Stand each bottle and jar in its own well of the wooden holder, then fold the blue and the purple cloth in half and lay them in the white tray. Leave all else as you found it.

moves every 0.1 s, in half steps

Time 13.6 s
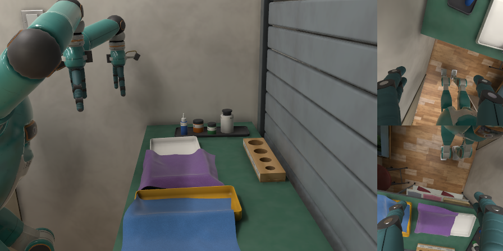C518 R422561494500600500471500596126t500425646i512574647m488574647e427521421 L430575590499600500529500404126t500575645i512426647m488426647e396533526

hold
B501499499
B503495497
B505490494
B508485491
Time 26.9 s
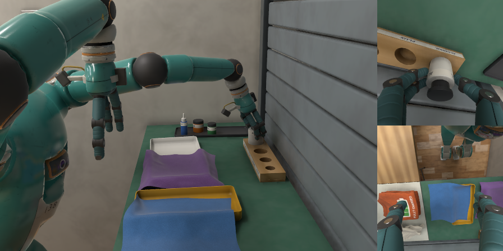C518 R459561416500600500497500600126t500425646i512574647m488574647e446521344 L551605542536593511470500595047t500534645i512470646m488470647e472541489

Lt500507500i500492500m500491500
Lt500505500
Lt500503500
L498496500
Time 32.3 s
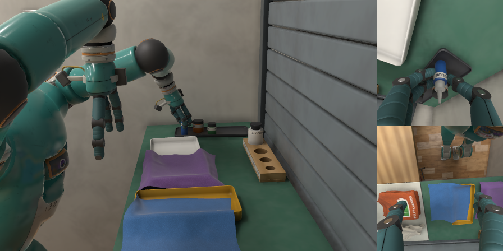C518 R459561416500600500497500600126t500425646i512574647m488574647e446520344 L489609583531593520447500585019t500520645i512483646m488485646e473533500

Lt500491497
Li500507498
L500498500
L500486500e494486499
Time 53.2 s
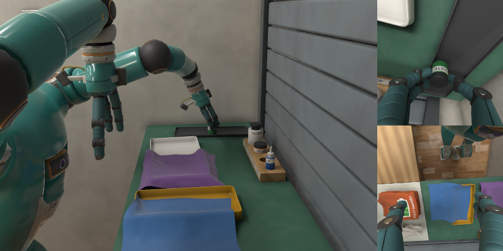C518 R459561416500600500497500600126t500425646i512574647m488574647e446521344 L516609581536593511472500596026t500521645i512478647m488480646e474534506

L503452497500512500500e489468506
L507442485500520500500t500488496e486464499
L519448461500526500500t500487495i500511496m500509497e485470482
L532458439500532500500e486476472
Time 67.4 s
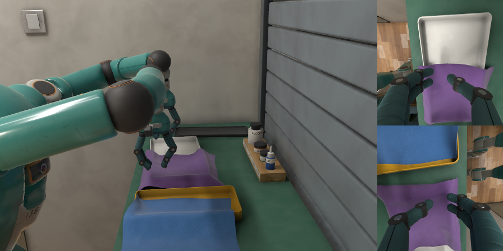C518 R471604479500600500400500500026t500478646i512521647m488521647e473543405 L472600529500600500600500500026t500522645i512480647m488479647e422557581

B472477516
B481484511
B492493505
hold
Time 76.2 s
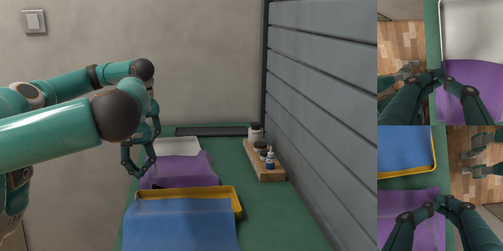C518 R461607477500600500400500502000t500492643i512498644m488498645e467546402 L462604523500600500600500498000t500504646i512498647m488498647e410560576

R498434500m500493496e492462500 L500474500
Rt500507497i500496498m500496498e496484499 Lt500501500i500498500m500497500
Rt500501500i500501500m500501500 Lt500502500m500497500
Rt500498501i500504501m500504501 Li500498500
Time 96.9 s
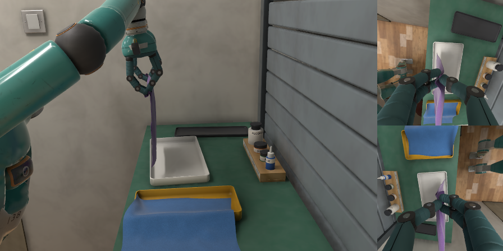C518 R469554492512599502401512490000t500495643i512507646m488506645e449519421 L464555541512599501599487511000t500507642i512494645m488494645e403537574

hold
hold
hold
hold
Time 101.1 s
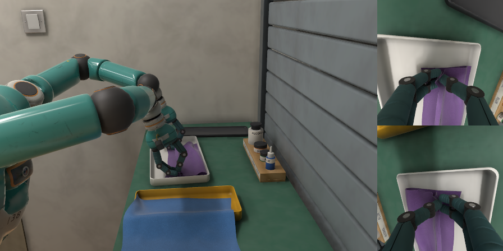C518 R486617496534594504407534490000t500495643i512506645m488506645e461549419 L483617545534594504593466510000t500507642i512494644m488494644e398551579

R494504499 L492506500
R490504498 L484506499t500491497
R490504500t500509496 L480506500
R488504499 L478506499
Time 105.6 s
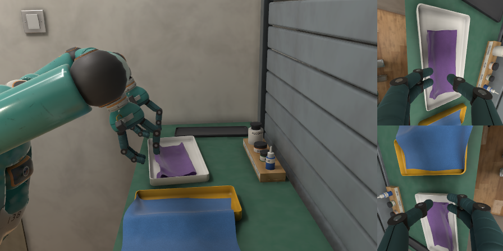C518 R469595471541591504409541494027t500478646i512521647m488521647e463529396 L466594520541591504591459506026t500522646i512479647m488479646e398546578

R497504399498504520500 L504496397500504518500
R497504399498504518500 L504498398500504518500
R497504399498506518500e493506398 L506498397498504518500
R497504401498506518500e485504399 L506498397498504518500
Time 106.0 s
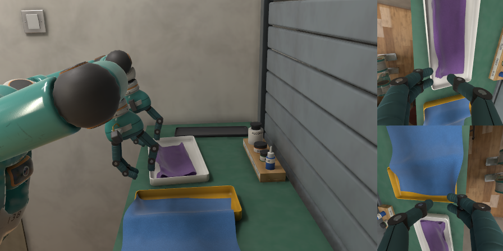C518 R468595449528596503404528497027t500478646i512521647m488521647e463531374 L467593498528596502596472503026t500522646i512479647m488479646e425552566

R497506401498504518500e479510397 L504498397498504518500
R497508399498504518500e473516398 L504498397500504518500e583498412
R497508399498504520500e466516403 L504500398500504518500e566478412
R496514403498504520500e461516408 L503508400498504518500e556482412
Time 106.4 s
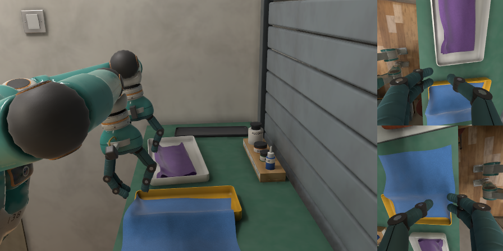C518 R467597427515599501401515500027t500478646i512521647m488521647e457534352 L467593476514599502599486500026t500522646i512479647m488479646e443551546

R497518409498504518500 L505516403499504516500e550498413
R497522418499504516500 L505522413499504514500
R497520428499502514500 L504522427497504512500
R497518446500502510500 L501518447498502510500
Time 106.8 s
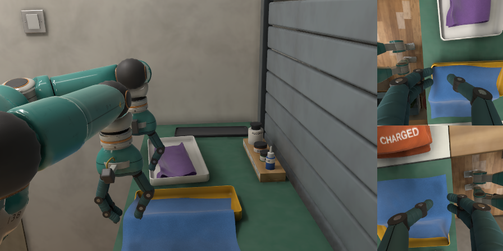C518 R466600411504600500400504502027t500478646i512521647m488521647e448538336 L467596458504600501600496498026t500522646i512479647m488479646e452552529

R499514465499502506500 L502512464498502508500
R500508482 L502506482
R501502494500500502500
hold
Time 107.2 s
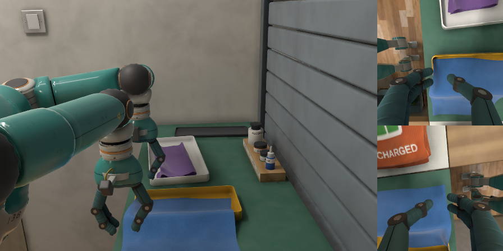C518 R466603404500600500400500503027t500478646i512521647m488521647e445539332 L467598452500600500600500497026t500522646i512479647m488479646e454553524

hold
R500500500 L510514500500496500500t500499499i500502499
L521528498500492500500t500499500m500501500
L527540500500490500500i500501500
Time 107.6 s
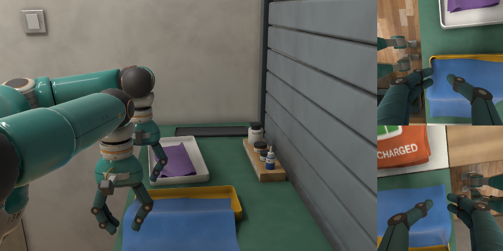C518 R466603404500600500400500503027t500478646i512521647m488521647e445539332 L470601452500600500600500499025t500521645i512480646m488479646e454555524

L525544499500490500500
L516546499
L508544500
L502538500
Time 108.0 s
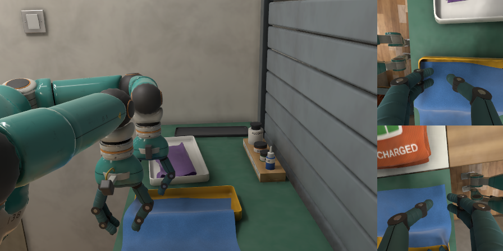C518 R466603404500600500400500503027t500478646i512521647m488521647e446539332 L473611451499600500600501504024t500521646i512480647m488480646e455560523

L500534500
L500528500
L500522500
L502512500
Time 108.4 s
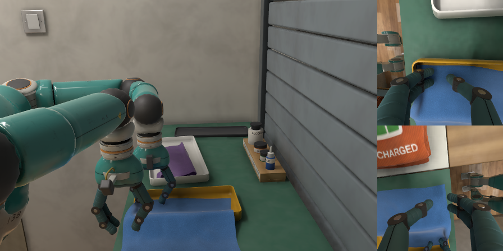C518 R466603404500600500400500503027t500478646i512521647m488521647e446539332 L473616452500600500600500504023t500521645i512480646m488481646e455563524

L508510502m500499500
L516510501
L522510501e501496496
L526510502t500502501m500499501
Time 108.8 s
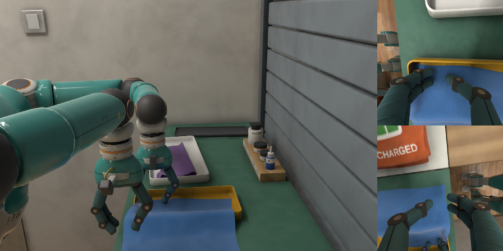C518 R466603404500600500400500503027t500478646i512521647m488521647e445539332 L476616451499600500600501504022t500519645i512480646m488480646e455563523

L528510504500500498500t500503501
L528510504
L530510504t500503501
L528510504t500503501
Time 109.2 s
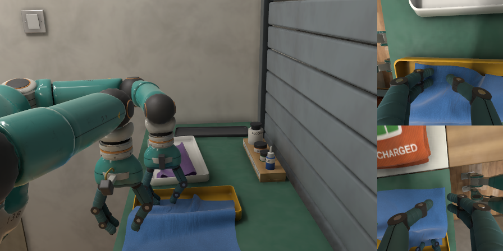C518 R466603404500600500400500503027t500478646i512521647m488521647e446539332 L481616452500600500600500504024t500520645i512480646m488480646e455562522

L524508503
L516498501
L506486501t500504501i500499501m500499501
L492470500t500503500i500499500
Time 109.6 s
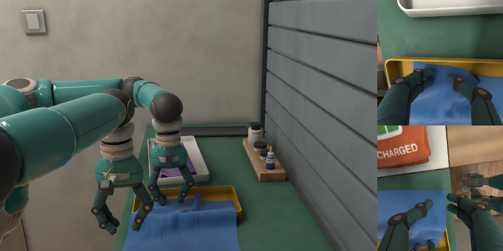C518 R466603404500600500400500503027t500478646i512521647m488521647e446539332 L485615452500600500600500504027t500523646i512479647m488479647e455562521

L480456500t500500499m500500499
L470454498m500500499
L466460499
L467470499t500499500
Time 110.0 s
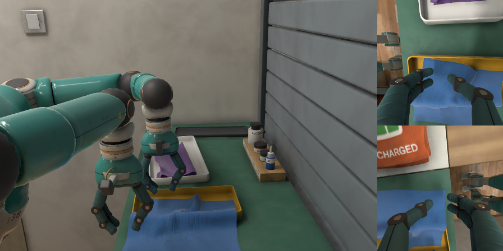C518 R466603404500600500400500503027t500478646i512521647m488521647e445539332 L479606452500600500600500504027t500523645i512479647m488479646e455558522

L472480498
L484492499
hold
hold
hold
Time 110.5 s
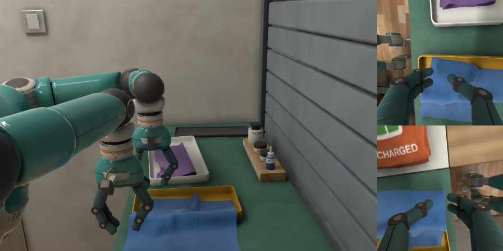C518 R466603404500600500400500503027t500478646i512521647m488521647e445539332 L475603452500600500600500504027t500522645i512479647m488479646e455556523

R499512506 L494504501500506500500t500499500i500501500m500501500
R499526512 L489510502500510500500
R499536516 L489520502500510500500
R498540518 L491530502500506502500
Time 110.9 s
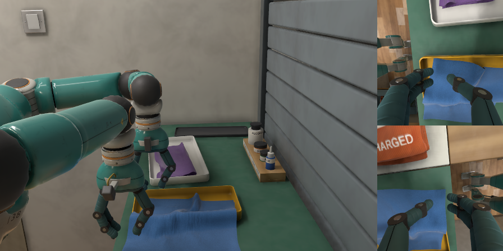C518 R466606406500600500400500503027t500478646i512521647m488521647e448541334 L474605452500600500600500499025t500521645i512479647m488480646e455558524

R499540516 L494536501e499514506
R499538512 L498540502500502500500
R500532508 L500538500
R499526506 L500534500
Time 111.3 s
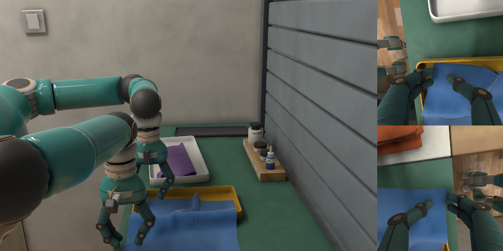C518 R465615409500600500400500503027t500478646i512521647m488521647e451544336 L473614452500600500600500497025t500521645i512480647m488480646e454561524

R500520502e505504507 L500526500
R500516500e502500502 L498522502m500498501
R500510500 L500516500m500497501
L500516500m500496501
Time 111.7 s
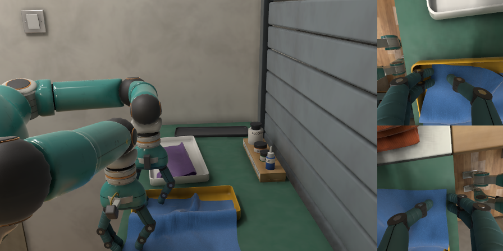C518 R465618409500600500400500503027t500478645i512521646m488521647e451545337 L473616452500600500600500497023t500521645i512480646m488482646e454563524

Lm500495501
Ri500501500 Lt500501501i500499501
Lm500497501
R502508498t500503499i500497499m500497499 L502514500t500496499i500503500m500501500
R506508499t500508498i500494499m500494499 L504512501t500491497i500506498m500505499
R506508499t500512496i500491497m500490497 L504512501t500486495i500510497m500510497
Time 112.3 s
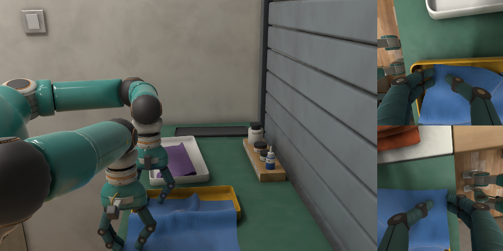C518 R466618409500600501400500503022t500481644i512518646m488521646e451545337 L473616452500600500600500497015t500516644i512484645m488485645e454563524

R506508499i500493498 L506510501i500509497
R508508500t500511496i500492497m500487496 L508508502t500492497i500507499m500507499
R509504498i500493499m500490498 L508506502t500495499i500505500m500505500
R509502498t500505499i500494499 L506504499t500496499i500504500
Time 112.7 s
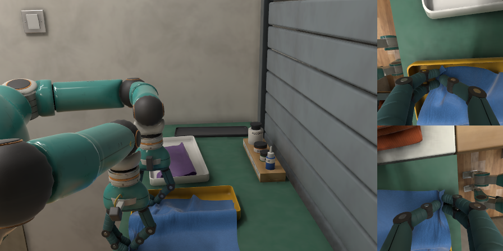C518 R467619409500600501400500503002t500492640i512511643m488510643e452545337 L474617452500600500600500497000t500507641i512492643m488493642e454564524

R508500500t500504500i500495500m500495500 L506504499t500496499m500503500
R506498501t500504500i500496500m500496500 L506502501t500495499i500504500m500504500
R506494499t500504499i500496499m500495499 L508500502
R506492499t500505499i500495499m500494499 L508496502t500494498i500505499m500504499
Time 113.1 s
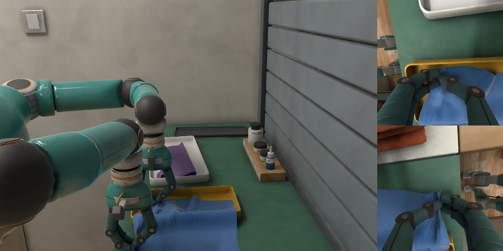C518 R468618409500600500400500503000t500494641i512507644m488507644e452545337 L475617452500600500600500497000t500506642i512492644m488494644e455563524

R504492499t500506498i500494498 L506494499t500493498i500506498m500505499
R502496500m500494498 Li500507498
R502498500t500507497i500493498m500493498 L500496500m500504499
R500498500 Lt500494498i500508498m500505499
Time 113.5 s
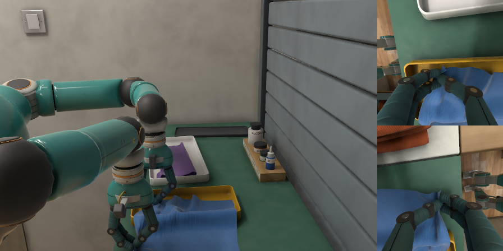C518 R469617409500600500400500503000t500494642i512507644m488507645e452545337 L476616452500600500600500497000t500504642i512493645m488497643e455563524

L500496500i500508497
R500496500t500508497m500493497 L500496500t500493497
R500492500i500493497 L500492500i500509497m500505498
R500484500m500493497 L500486500t500493497m500506498
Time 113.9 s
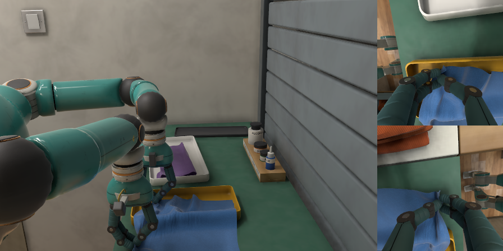C518 R469616409500600500400500503000t500495643i512506645m488506645e452544337 L476614452500600500600500497000t500503642i512494645m488497644e455562524

R500476500t500509496m500492497 L500476500
R500458500i500492497 L500460500t500492497i500509496
R498444500 L500448500m500506497
R498442500 L500448500m500507497
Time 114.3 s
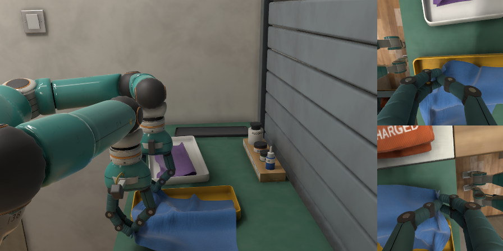C518 R469606409500600500400500503000t500495643i512506645m488506645e450541336 L476605452500600500600500497000t500503643i512494646m488497645e455558523

R500450500 L500458500t500491496i500510496e498468498
R502470500 L500476500e498476500
Le501496496
L500502500m500508497
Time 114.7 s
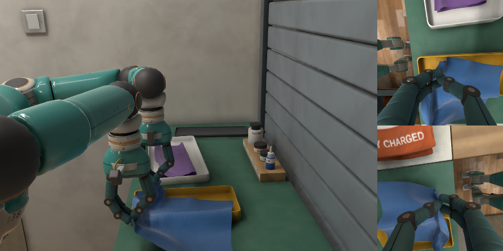C518 R469601409500600500400500503000t500495643i512506645m488506645e449538336 L476601452500600500600500497000t500502643i512498645m488497645e455554523

Lt500492496
Li500507497
Lt500491496
Lm500509496
Li500508496
R500498502 L500498500498500500500i500507496m500508496
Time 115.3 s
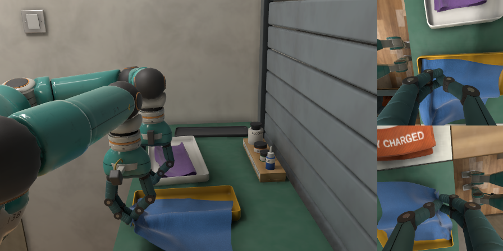C518 R469601409500600500400500503000t500495643i512506645m488506645e449538336 L476601452500600500600500497000t500502643i512497645m488497645e455555523

R501486504 L499492506494498499500t500500498i500500498m500501498
R504472509500498498500 L495484513488498499500t500515502i500486501m500487501
R507456514e501476515 L491476521482498500500t500518502i500481502m500482501
R508442518498498498500 L488470526476496499500t500522503i500480502
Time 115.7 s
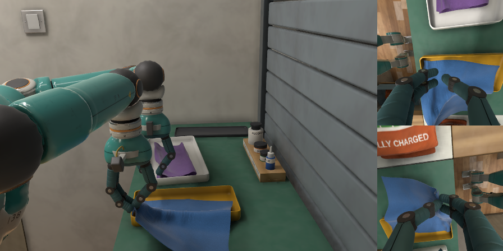C518 R470594411501600500400501502000t500495643i512506645m488506645e450536338 L475597455501599489600499498012t500515645i512485646m488486646e453555529

R507428524498498498500 L487466530472494498500m500486501
R508420528501498496500 L485462532469496499500
R507418532501498496500 L485462533467496499500i500498500m500496500
R505418536499496496500e508462541 L485462533467496499500
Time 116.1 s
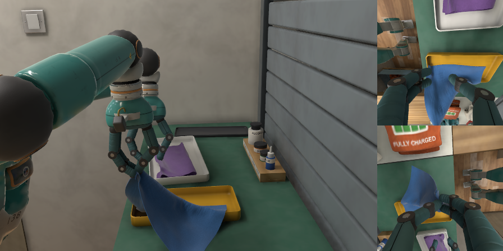C518 R472579417503600500400503501000t500495643i512506645m488506645e451529344 L472590460502595470600498502032t500525645i512476647m488476647e445557545

R499424541e507460544 L483462533467494499500
R495428542500498498500e506462546 L481460533466494499500
R492432545501498496500e506466548 L481462533466496499500
R491434549501496496500e505466552 L481464531467496499500
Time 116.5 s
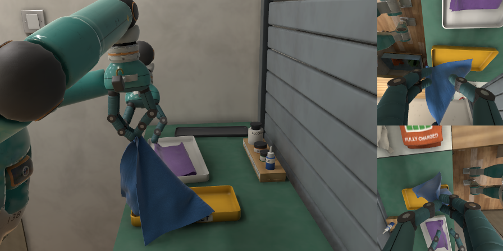C518 R471561427506600500400506498000t500495643i512506645m488506645e453521354 L468580468506583445600498507032t500525645i512476647m488476646e433559559

R491438549e503466554 L481466531469496499500
R490438547501498496500 L481466529469496499500
R491448541499498496500 L482470525471496500500
R492456535 L485476521478496499500e448500534
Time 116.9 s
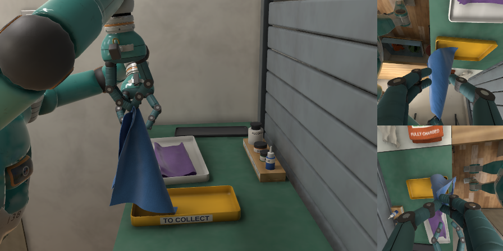C518 R469549437508600500400508497000t500495643i512506645m488506645e453514365 L464573473508570429599499511032t500525645i512476647m488476646e420561570

R494468525 L488482516484498501500e460498524
R497480516 L492488508488498499500e472496514
R499490506 L497494503
R500498502500498498500
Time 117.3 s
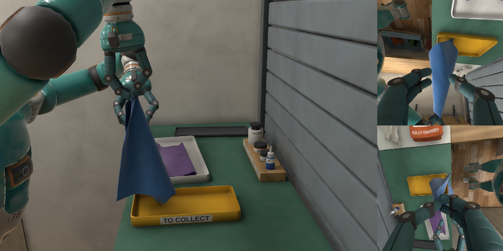C518 R468545440508600500400508496000t500495643i512506645m488506645e452512370 L463570475509564424599500512032t500525645i512476647m488476646e414560574

hold
hold
hold
hold
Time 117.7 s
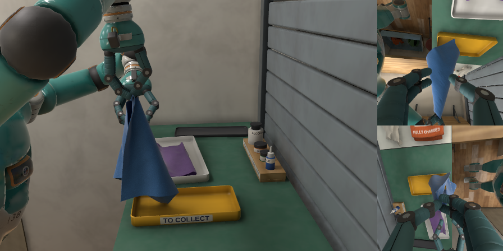C518 R468545440509600500401509496000t500495643i512506645m488506645e452512370 L463570475509564424599500512032t500525645i512476647m488476646e414560574

hold
hold
hold
hold
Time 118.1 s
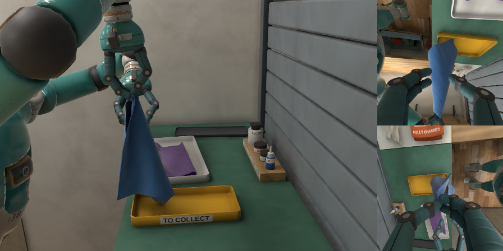C518 R468545440509600500401509496000t500495643i512506645m488506645e452512370 L463570475509564424599500512032t500525645i512476647m488476646e414560574

hold
hold
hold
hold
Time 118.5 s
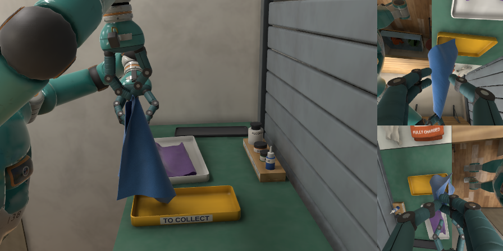C518 R468545440509600500400509496000t500495643i512506645m488506645e452512370 L463570475509564424599500512032t500525645i512476647m488476646e414560574

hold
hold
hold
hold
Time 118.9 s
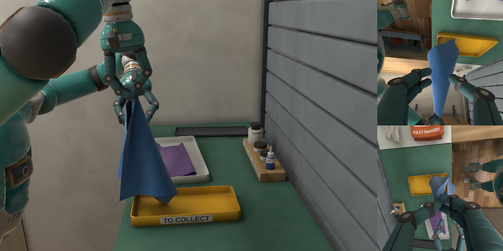C518 R468545440509600500400509496000t500495643i512506645m488506645e452512370 L463570475509564424599500512032t500525645i512476647m488476646e414560574

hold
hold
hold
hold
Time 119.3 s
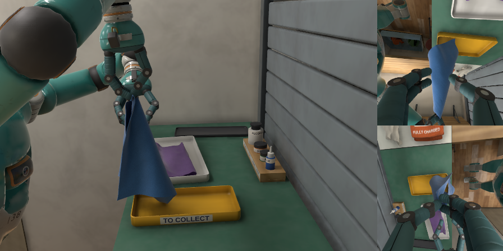C518 R468545440509600500400509496000t500495643i512506645m488506645e452512370 L463570475509564424599500512032t500525645i512476647m488476646e414560574

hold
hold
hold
R500490500 L500502498500502500500
R500478500 L501502494498502500500
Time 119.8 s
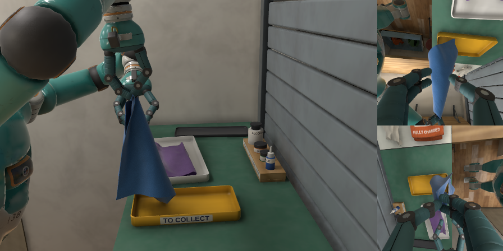C518 R468544440509600500400509496000t500495643i512506645m488506645e452512370 L463571475509564424599500512032t500525645i512476647m488476646e414561574

R500464500 L504502493498502502500
R498458498500504500500 L504504493498502502500
R500472498502516500500 L504504493498502500500
R500490500504532501500e490486500 L501504494498502500500
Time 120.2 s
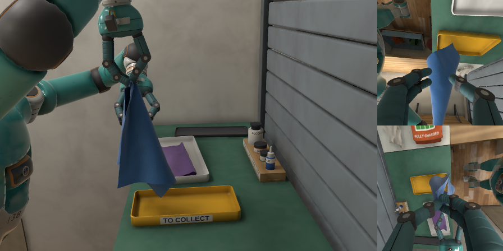C518 R468537440509600500400509498000t500495643i512506645m488506645e451509372 L463571473508563423599500510032t500525645i512476647m488476646e416562573

R500500500504550501500e486486497 L503504495498502500500
R500500500506564499500 L503504495498502500500
R500500500506580499500 L504502493498502500500
R500498500508592500500e484480497 L502502492498502500500
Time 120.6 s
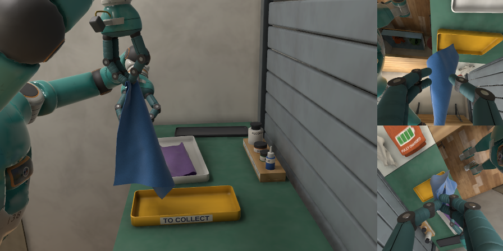C518 R468537440509600500411508546000t500495643i512506645m488506645e448506371 L464572472507562422600500508032t500525645i512476647m488476646e417564572

R500500502510600500500 L502504492498502500500
R500500500510602500500e480480496 L503504495498502500500
R500500500510602502500 L503504495498502500500
R500498500510602502500e494494499 L504502493498502500500
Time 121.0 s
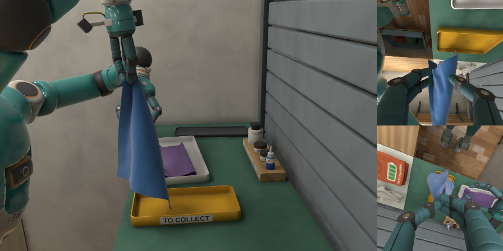C518 R468537440509600500466503594000t500495643i512506645m488506645e444502371 L464573471505561421600500507032t500525645i512476647m488476646e418565571

R500500500508598500500 L504502493498502500500
R500502500508592500500t500509496e502502500 L504502493498502500500
R500500500508580500500 L501504494498502500500
R500500500506568501500m500492497 L502504492498502500500
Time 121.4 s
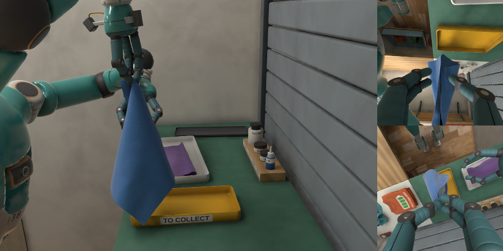C518 R468537440509600501526497597000t500495643i512506645m488506645e444502370 L465573469504560420600500505032t500525645i512476647m488476646e420566570

R500498500504554501500e500498502 L504502493498502500500
R500500500504542501500i500491496e508506502 L503502495
R500502500502524500500t500510495m500492496 L503502497500502500500
L500502498
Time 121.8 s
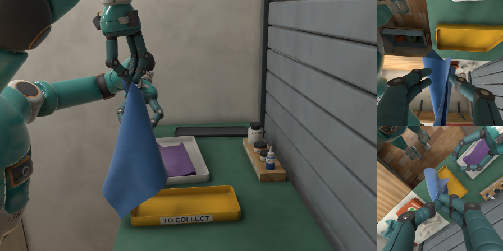C518 R468537440508600501560495580000t500495643i512506645m488505645e445502371 L466574468503559419600500504032t500525645i512476647m488476646e421567569

R500500500
hold
hold
hold
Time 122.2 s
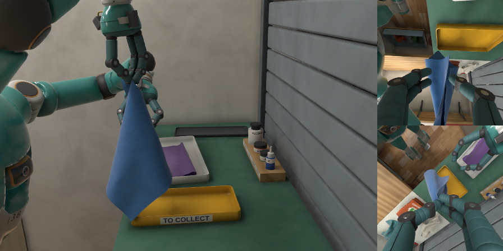C518 R468537440509600500560495580000t500495643i512506645m488505645e445502371 L465574468503559419600500504032t500525645i512476647m488476646e421567569

hold
hold
hold
hold
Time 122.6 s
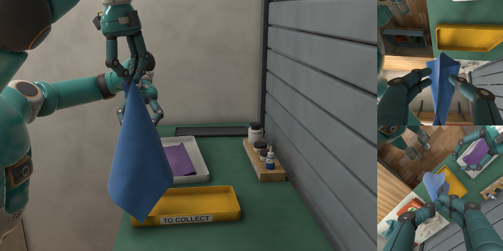C518 R468537440509600500560495580000t500495643i512506645m488505645e445502371 L465574468503559419600500504032t500525645i512476647m488476646e421567569

hold
hold
hold
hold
